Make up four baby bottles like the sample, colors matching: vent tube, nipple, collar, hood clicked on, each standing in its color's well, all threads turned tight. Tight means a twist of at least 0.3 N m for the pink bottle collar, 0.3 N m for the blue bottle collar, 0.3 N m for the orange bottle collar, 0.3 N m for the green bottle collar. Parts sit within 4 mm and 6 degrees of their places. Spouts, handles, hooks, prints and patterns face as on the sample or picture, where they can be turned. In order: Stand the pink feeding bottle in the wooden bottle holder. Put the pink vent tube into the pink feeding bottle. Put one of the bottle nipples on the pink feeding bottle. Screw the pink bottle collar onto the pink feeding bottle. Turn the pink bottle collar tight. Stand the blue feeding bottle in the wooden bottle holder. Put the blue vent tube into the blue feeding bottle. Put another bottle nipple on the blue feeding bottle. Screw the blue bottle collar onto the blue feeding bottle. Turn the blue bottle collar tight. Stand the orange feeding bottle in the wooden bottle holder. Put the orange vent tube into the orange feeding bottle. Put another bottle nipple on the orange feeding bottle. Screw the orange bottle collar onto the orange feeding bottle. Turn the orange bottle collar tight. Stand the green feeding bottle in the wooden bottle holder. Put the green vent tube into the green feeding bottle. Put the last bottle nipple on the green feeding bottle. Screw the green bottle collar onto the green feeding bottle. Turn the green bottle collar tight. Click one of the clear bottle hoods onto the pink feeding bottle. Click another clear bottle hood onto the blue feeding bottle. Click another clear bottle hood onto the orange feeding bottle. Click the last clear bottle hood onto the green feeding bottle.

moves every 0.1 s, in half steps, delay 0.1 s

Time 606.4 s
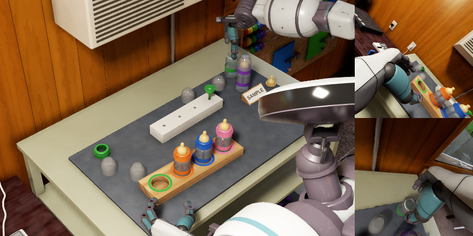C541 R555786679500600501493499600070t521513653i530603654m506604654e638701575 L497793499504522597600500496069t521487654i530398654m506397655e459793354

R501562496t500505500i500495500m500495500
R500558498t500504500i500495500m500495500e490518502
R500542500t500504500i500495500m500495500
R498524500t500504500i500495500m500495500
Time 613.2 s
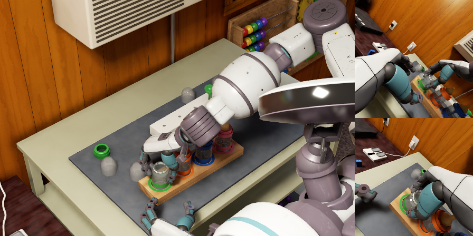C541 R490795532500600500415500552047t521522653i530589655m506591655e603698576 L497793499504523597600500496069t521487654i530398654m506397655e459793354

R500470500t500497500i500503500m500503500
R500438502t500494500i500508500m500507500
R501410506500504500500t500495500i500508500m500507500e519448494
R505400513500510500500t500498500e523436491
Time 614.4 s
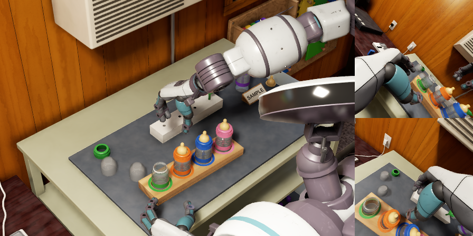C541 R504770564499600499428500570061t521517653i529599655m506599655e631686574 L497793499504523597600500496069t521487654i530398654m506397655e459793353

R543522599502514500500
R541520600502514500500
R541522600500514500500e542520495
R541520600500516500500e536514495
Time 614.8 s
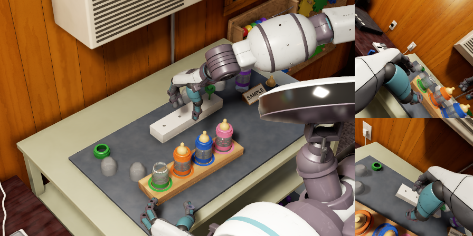C541 R512774584499600499436500577061t521517653i529599655m506599655e641691574 L497793499504523597600500496069t521487654i530398654m506397655e459793353

R543520597502516500500e527512494
R543522597502514500500e528516496 Le500504502
R543518597502514500500e523512495
R543518599502516500500e518512496 Le500494500
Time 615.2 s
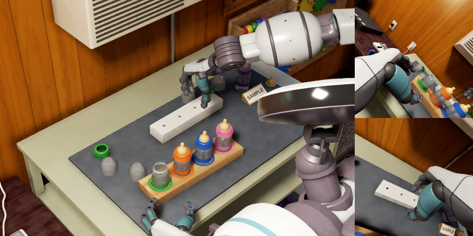C541 R521778605499600500444500583061t521517653i529599655m506599655e647693573 L497793499504522597600500496069t521487654i530398654m506397655e458794354

R543524597500516500500e514518499
R539516598500514502500e512508498
R538522586502512500500 Le502502500
R531516571502510500500e500512502
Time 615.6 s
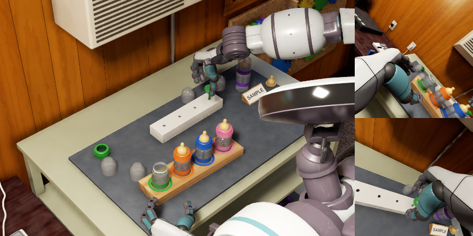C541 R530783626500600499454500589061t521517653i529599655m506599655e649695572 L497793499503522597600500496069t521487654i530398654m506397655e459794354

R515502542502506500500
R509510514
hold
R500498498
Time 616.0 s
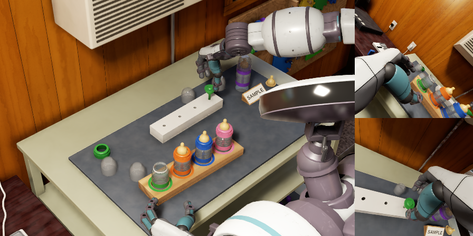C541 R532784630500600500455500589061t521517653i529599655m506599655e649696573 L497793499504523597600500496069t521487654i530398654m506397655e459793353

hold
hold
R500520500t500504500i500496500m500495500
R500538498t500505500i500495500m500494500
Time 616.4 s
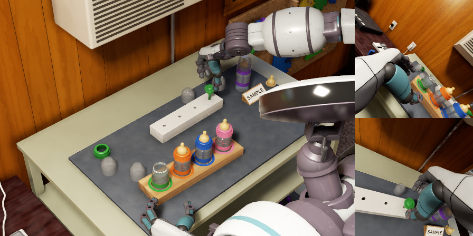C541 R532785630500600500455500589059t521518653i529598655m506598655e649697573 L497793499504522597600500496069t521487654i530398654m506397655e459793353

R500540498t500505500i500495500m500494500
R500526500t500504500i500494500m500494500
R500514500t500504500i500494500m500494500
Rt500504500i500494500m500494500
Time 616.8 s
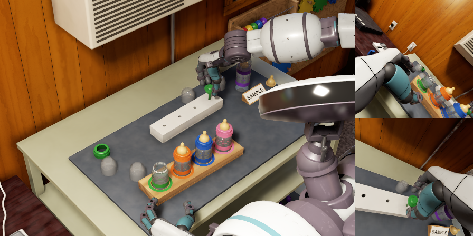C541 R532791630500600500455500589045t521524653i529590655m506589655e648700573 L497793499504523597600500496069t521487654i530398654m506397655e459793353

Rt500504500i500494500m500494500
Rt500505500i500494500m500494500
Rt500505500i500494500m500494500
Rt500505500i500494500m500494500
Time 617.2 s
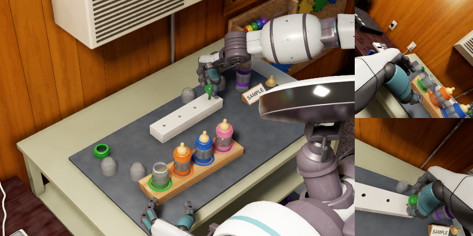C541 R532791630500600500455500589033t522529654i529583655m506582655e648700573 L497793499504523597600500496069t521487654i530398654m506397655e459793353

R500494500t500501500i500493500m500494500
R500468500t500504499i500497499m500498499e505484497 Le500502500
R497438496t500507498e511472494
R492418479500496500500e511470494
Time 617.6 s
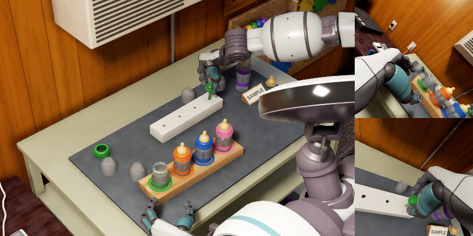C541 R532785630500600500455500589031t522529653i529580655m506580655e649697573 L497794499504523597600500496069t521487654i530398654m506397655e459793353

R482418455500492500500e511474494
R469436429500486500500t500505499i500497499e507476494
R460462408500484500500e496484499
R455476399500482500500e488484500 Le498506502
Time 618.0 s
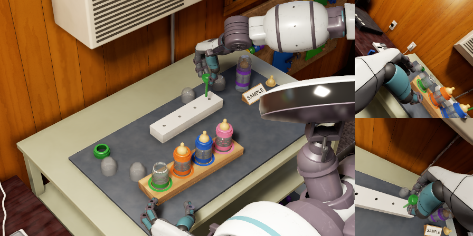C541 R526772616500600500448500585030t522530653i530581655m506581655e651692571 L497794499504523597600500496069t521487654i530398654m506397655e459793353

R452476398500482500500e482480502
R456488395498484498500e478488504
R454478397498484500500e477486505
R454484397498482500500e466484505
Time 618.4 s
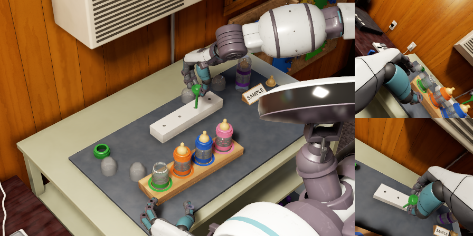C541 R517767595499600500438499578030t522530653i530581655m506581655e646689572 L497793499503522597600500496069t521487654i530398654m506397655e459793353

R456486397498482498500e464482505
R456484397498482500500e460480504 L500500500
R454480397498484500500e454482505
R454484397500484500500e446480505
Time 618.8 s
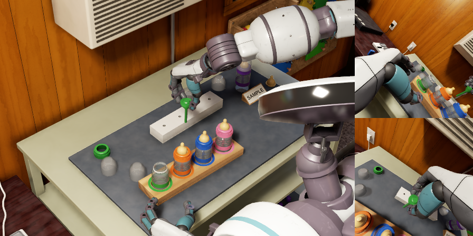C541 R508764573499600500429499570030t522530653i530581655m506581655e638685573 L497793499503522597600500496069t521487654i530398654m506397655e459793354

R454484397500482500500e444476504
R456484395498482500500e441478502
R456482395498482500500e437480501
R456488397498482500500e428482499
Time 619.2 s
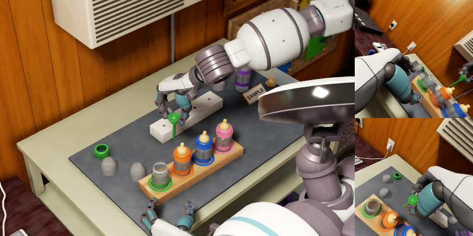C541 R497760549499600500420499559030t522530653i530581655m506581655e626680574 L497793499503522597600500496069t521487654i530398654m506397655e459794354

R457496399500484500500e426484499
R462512416500486500500e433494500
R472526434498488500500e447504501
R485522466498492500500e472508502
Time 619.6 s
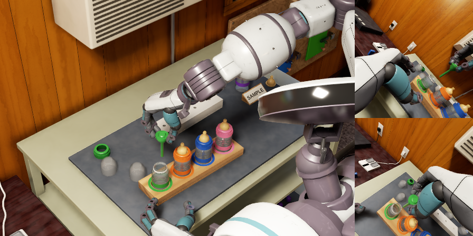C541 R491762534500600501415499552030t522530653i530581655m506581655e612678573 L497793499503522597600500496069t521487654i530398654m506397655e459793354

R496510489
hold
hold
R500532500
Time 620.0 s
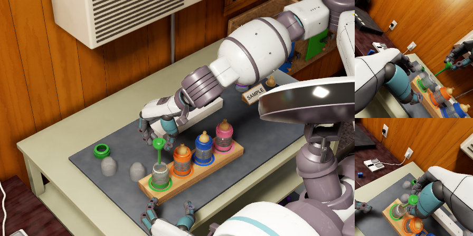C541 R490764532500600500414500551030t522530653i530581655m506581655e610679573 L497793499504523597600500496069t521487654i530398654m506397655e459793354

R500564500
R502586500e486548511
R500584502m500497498e483542508
R502568500
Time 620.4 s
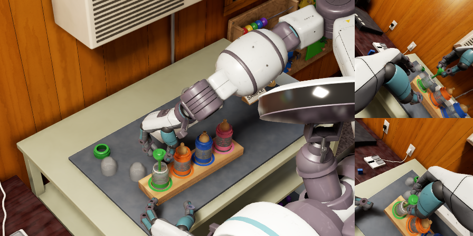C541 R490781532500600500414500551030t522530653i530581655m506580654e607688575 L497794499504523597600500496069t521487654i530398654m506397655e459793354

R502546498
R500524500
R500516500
R500508500
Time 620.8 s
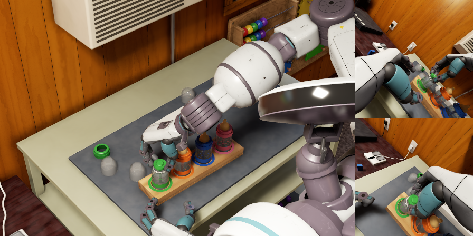C541 R490785532500600500414500551030t522530653i530581655m506580654e606692576 L497793499504523597600500496069t521487654i530398654m506397655e459794354

hold
hold
Rt500504500m500499500
R500502500500502500500t500501500i500499500
Rt500499500i500501500m500501500
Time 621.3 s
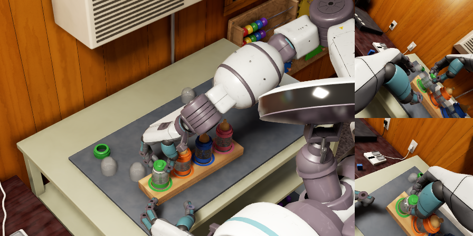C541 R490786532500600500414500551031t522529653i530581655m506580654e606693576 L497793499504523597600500496069t521487654i530398654m506397655e459794354

hold
Rt500499500i500501500m500501500
Ri500501500m500502500
R500500500t500497500i500503500m500504500
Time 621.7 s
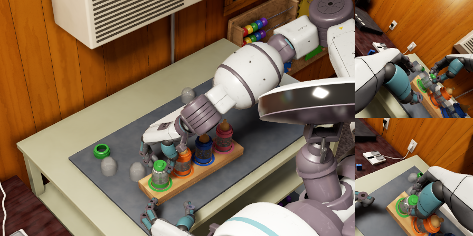C541 R490786532500600500414500552033t521528653i530582655m506581654e606693576 L497793499504523597600500496069t521487654i530398654m506397655e459794354

R500494500t500494500i500509500m500510500
R502466502500502500500t500491500i500512500m500512500
R506436509i500510500m500510500e519460494
R520418528500506500500t500497500e548448494
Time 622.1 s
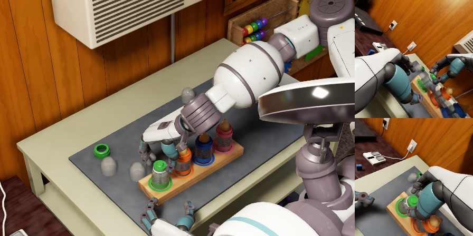C541 R491782532500600500415500552051t521521653i530593655m506593654e608689575 L497794499504523597600500496069t521487654i530398654m506397655e459793354

R537416550500510500500e572452493
R555440570500512500500t500501500e591474493
R565462585500512500500e601492493
R570486592500512498500e603508493
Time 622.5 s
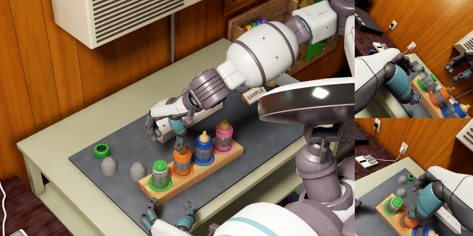C541 R499767544499600500419499558056t521520653i530596655m506596654e625683574 L497793499504522597600500496069t521487654i530398654m506397655e459793353

R571496594500514498500e598514490
R570502592500514500500e593522487
R572502591500512500500e592522483
R572502593500512500500e588518480
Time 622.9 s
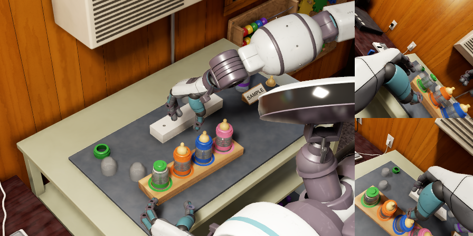C541 R513766562499600500424500565055t521520653i530596655m506596654e646687572 L497793499504523597600500496069t521487654i530398654m506397655e458793353

R572502593500512500500
R571502594500512500500
R571502594502512498500e569522478
R570502592502512498500e563518477
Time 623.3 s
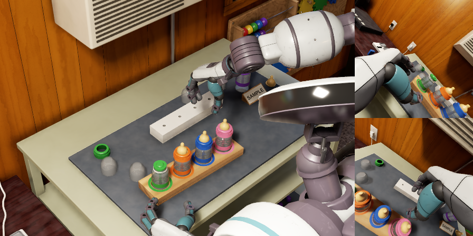C541 R528767582499600499430500571055t521520653i530596655m506596654e662692567 L497793499504523597600500496069t521487654i530398654m506397655e459793353

R570502592502512500500e558518476
R572504593500514500500e552522477
R572502593500514500500e545522478
R572502591500512500500e539518480
